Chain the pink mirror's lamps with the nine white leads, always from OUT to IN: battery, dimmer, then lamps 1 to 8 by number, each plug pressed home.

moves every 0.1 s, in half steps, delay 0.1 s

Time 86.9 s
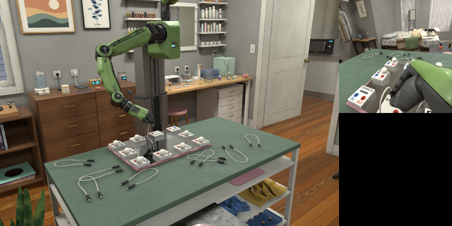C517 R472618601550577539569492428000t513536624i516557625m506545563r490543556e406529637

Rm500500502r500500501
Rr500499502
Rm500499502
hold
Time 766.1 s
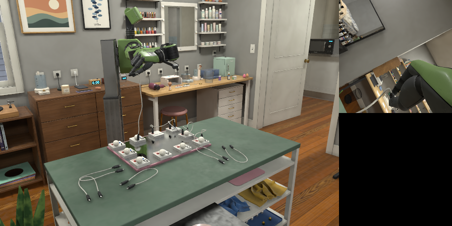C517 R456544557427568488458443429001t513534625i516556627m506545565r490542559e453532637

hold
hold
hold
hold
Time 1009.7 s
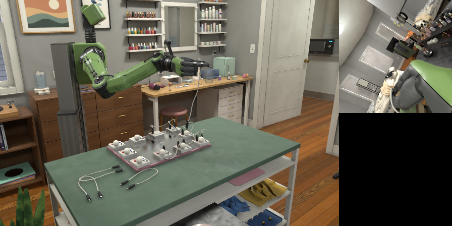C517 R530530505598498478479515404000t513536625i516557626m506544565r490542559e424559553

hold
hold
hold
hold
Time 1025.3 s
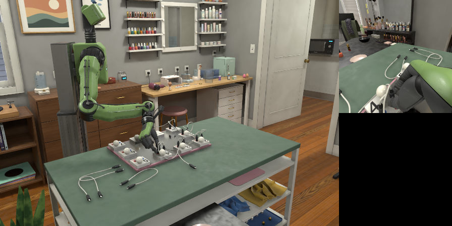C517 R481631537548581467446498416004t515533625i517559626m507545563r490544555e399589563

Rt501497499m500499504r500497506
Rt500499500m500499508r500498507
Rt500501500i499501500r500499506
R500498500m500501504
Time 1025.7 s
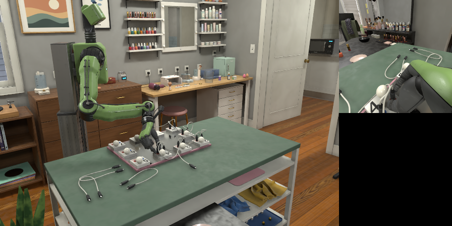C517 R481631537548581467446498416010t515528625i516564625m507544568r490541561e399589563

R502494499500504500500m500500502r500500503
R504488499m499500502
R504492499500504500500r500500501
Rm500500502
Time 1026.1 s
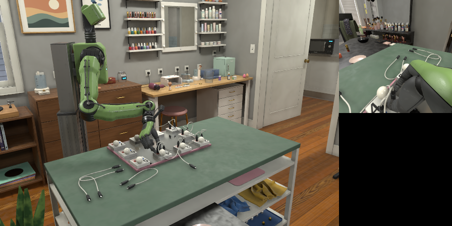C517 R481630537547581466445498417010t515529625i515565625m506543573r490541566e400589563

hold
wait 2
R500498503t500502500i500497500
R498498504t500505499i500496499m500500499r500500499
Rt500504500i500498500m499500500r500499500
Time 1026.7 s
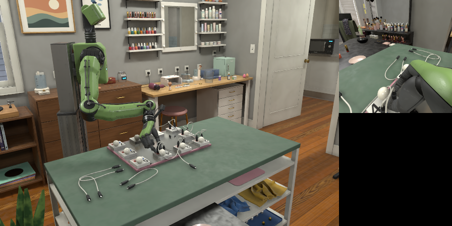C517 R481629537547581466444498417009t515530625i515564625m507543574r490540566e401589563

Rt500505500i500497500
hold
Rt500504500i501496500
Ri501496500r500501500
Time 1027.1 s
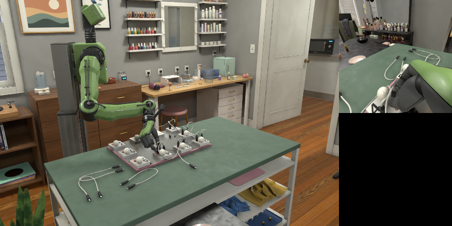C517 R481629537547581466444498417002t515535625i516561625m506543574r490540566e400589563

Rt500506498i501494498m500500499r500501499
Rt501514495i502488495m501500497r500500497
Rt502520492i503482492r500500497
Rm500500497r500500497
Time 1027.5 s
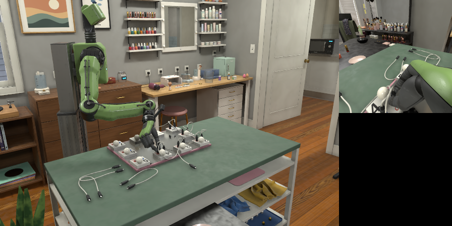C517 R481629537547581466444498417000t515536624i516559625m506543573r490540565e400589563

Rm500500497r500500497
Rm500500497r500500497
Rm500500497r500500497
R500500500
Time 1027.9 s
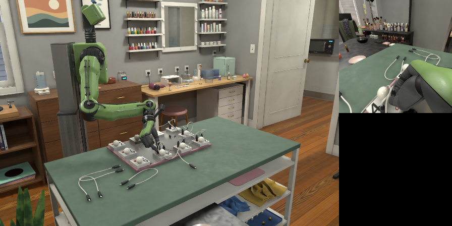C517 R481629537547581466444498417000t515537624i517558625m506543569r490540561e400589563

R500502500500498500500m500500497r500501497
hold
R499504498500498500500m500500497
R499506498500498500500r500501499
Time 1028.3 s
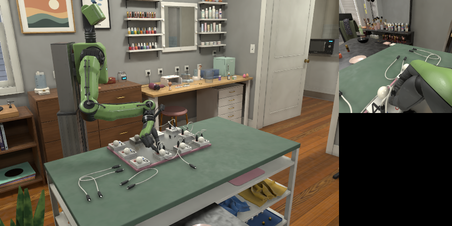C517 R481629537547581467445498417000t516537624i517558625m506544566r490541557e400589563

hold
R499506498500498500500t502518493m500501499r500501499
hold
hold
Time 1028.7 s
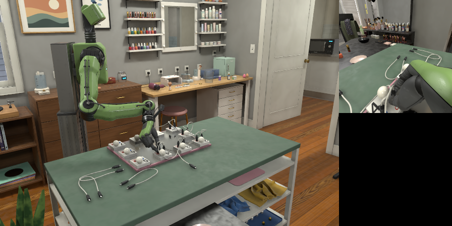C517 R481629537548581467446498416000t516538624i517559625m506544564r490542556e400589563

R500506500501498502500t502520492i503481492m500501499r500501500
R500510500501496502500t502521491i503479491
R500510500500494500500
R499510498i498479490
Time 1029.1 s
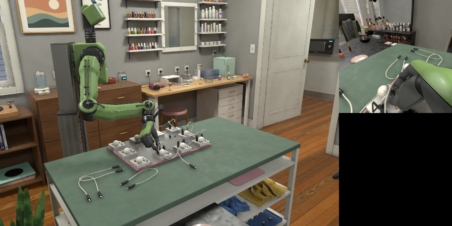C517 R481630538549581468447498415000t517538624i522558625m506545563r490543556e399589563

hold
hold
R499510496
hold
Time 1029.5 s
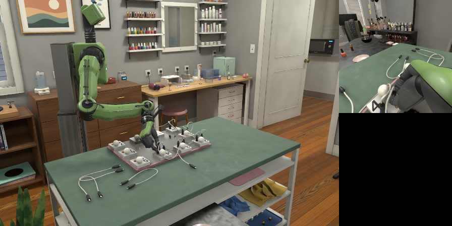C517 R481630538550581468449498414000t515538623i517558625m506545562r490543556e399588563

hold
hold
hold
hold
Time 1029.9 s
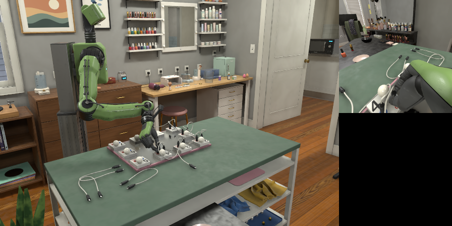C517 R481630538550581468449498414000t515538624i517558625m506545562r490543556e399588563

hold
hold
R500512497501498502500t502524490i503477490
R500514497501496502500i504477490
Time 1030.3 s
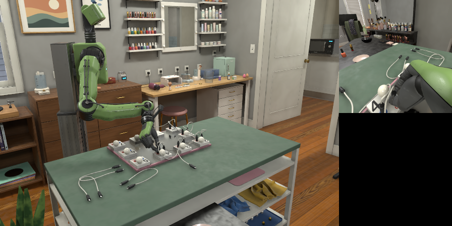C517 R481630538550581468449498414000t516538624i517558625m506545562r490543556e399588563

R499516496500496503500t502524489i502476489
R499516496500496503500
R499512496501498502500
hold
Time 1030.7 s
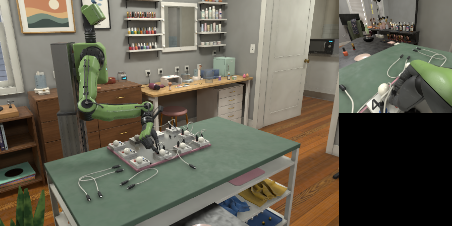C517 R482631538550581470451498413000t516538623i518558625m506545562r490543556e398588562

hold
hold
R500506497
R500502497t502518493i501481492
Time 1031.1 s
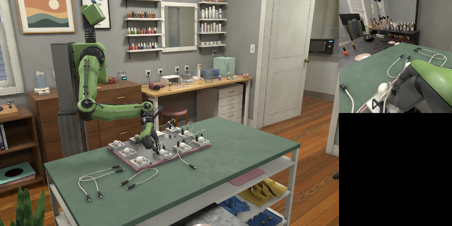C517 R482631538550581470451498413000t516538623i519559625m506545562r490543556e398588562

Rt501506498i500493498
R500502497500500500500t500499500i500501500
Rt500498500i500502500
Rt500497500i500503500
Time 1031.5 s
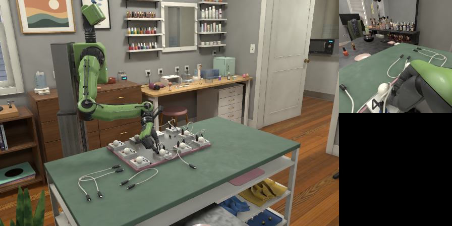C517 R482631538550581470451498413001t516537624i518560625m506545562r490543556e398588562

Rt500497500i500504500
R500500500t500493500i499504500m500499505r500498504
Ri498503500m500498507r500499505
R498498501i497501500m500498507r500499505
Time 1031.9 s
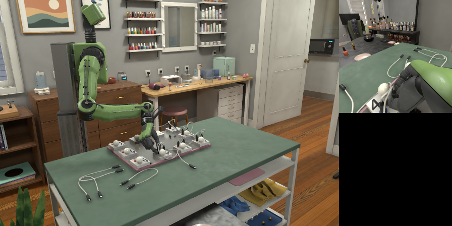C517 R482631537550581470451498413008t516531624i518564625m506544565r490542558e398588562

R497488503497500500500i498501500m500500506r500499505
R492476506496500501500m500500505r500499504
R480460514493502501500t499499501m500500502r500499504
R473452517488502502500m500500502
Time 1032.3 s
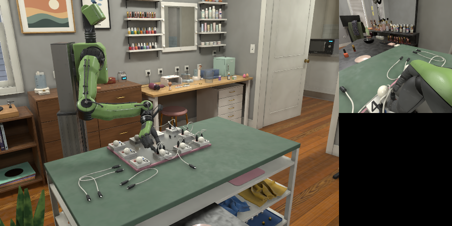C517 R481628538550581468451496413011t516528624i516566625m507543573r490541564e398587561

R484454508486490509500
R500462497486478517500
R511468488484472521500
R514472483482470522500
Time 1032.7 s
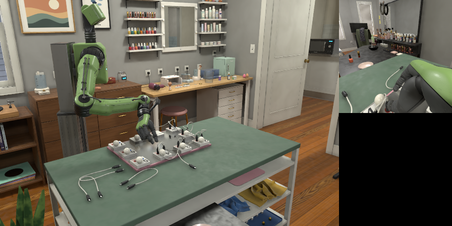C517 R478619539547581465460484410012t515527625i516566625m507543574r490540566e396581557

R515472480482472522500
R515474480482472522500
R518474478482474522500
R519476476481474524500
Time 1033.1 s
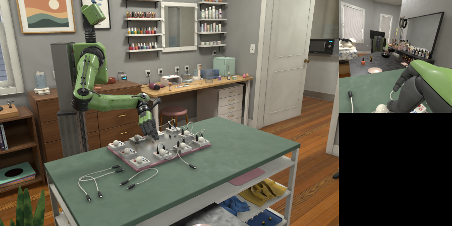C517 R481614535540584463483468407012t515527625i516566625m507543574r490540566e397573552

R524474475481474524500
R525474474481474524500
R527474473479474522500
R527476473479472522500
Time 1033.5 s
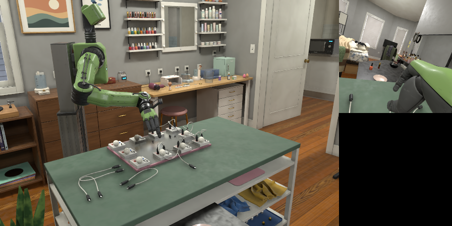C517 R485609529533585459507455411012t515527625i516566625m507543574r490540566e398565549

R528476471479474522500
R530478470481474524500
R530480470481474524500
R530482470482474522500
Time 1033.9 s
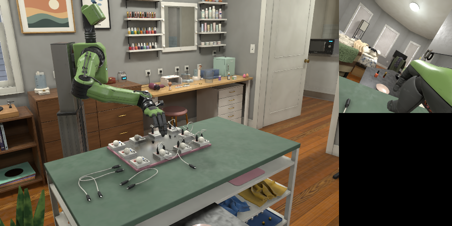C517 R491604523527584453531446422012t515527625i516566625m507543574r490540566e401557547

R529488469482474522500
R526492468482472522500
R523498468484472524500
R522500467484472524500
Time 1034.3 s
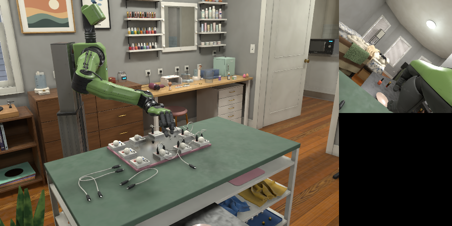C517 R496602516523582447554444437012t515527625i516566625m507543574r490540566e402551545

R523500465485472523500
R520500465484470521500
R518500465485470523500
R516498466485470523500
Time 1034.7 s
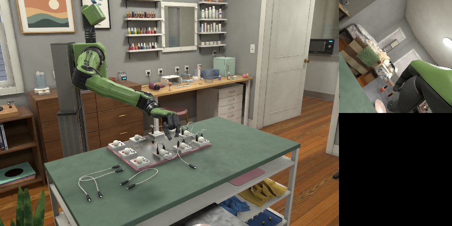C517 R500602508520579442574449456012t515527625i516566625m507543574r490540566e404547545

R516500466487470521500
R515498464488468520500
R510502465487468519500
R509500467487468519500
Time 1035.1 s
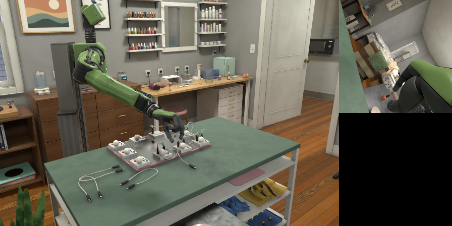C517 R503602501521577439589459479012t515527625i516566625m507543574r490540566e406541544

R503502469487466516500
R500498469487466516500
R494500471486466514500
R491500471486464514500
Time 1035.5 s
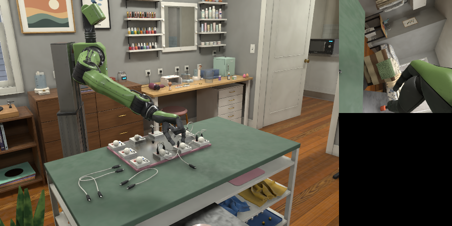C517 R504602494527574438595469504012t515527625i516566625m507543574r490540566e406541544

R487500475487464513500
R481500477488464510500
R475500479486464509500
R469500479485464507500
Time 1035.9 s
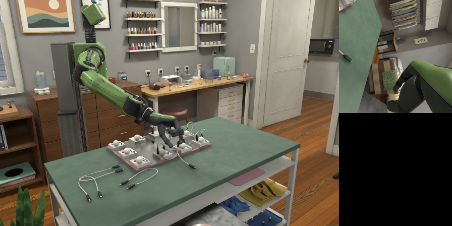C517 R501602489537571439593479531012t515527625i516566625m507543574r490540566e405542544

R465500480484464506500
R460500484484464503500
R457500486483464501500
R451502488482464500500
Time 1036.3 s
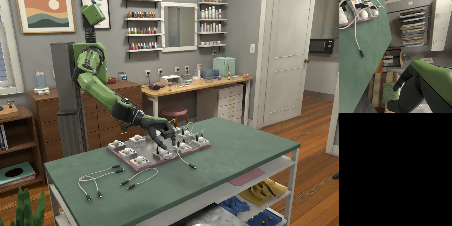C517 R494602485550565443582487556012t515527625i516566625m507543574r490540566e404545544

R449502488481466495500
R445504491479468494500
R445504491477470491500
R447504492474472488500
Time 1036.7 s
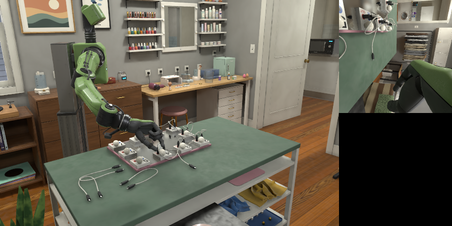C517 R484602483565555448565495575012t515527625i516566625m507543574r490540566e402550545

R455502493474478485500
R464500494476482486500
R479498497484490490500
hold
